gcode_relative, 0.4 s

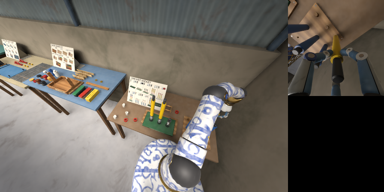R 455 -443 220, 0 1 -100, 1 -100 -1, 25, tips 0 -17 146, 18 10 146, -20 12 146. Base. Camera 19 153 919, 66 2 -75, 2 -100 0

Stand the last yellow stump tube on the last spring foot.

G91 G1 X1.9 Y7.8 Z51.9 A0.0 B0.0 C0.0 S10.4
M100 (thumb) 0.0 -0.5 1.0
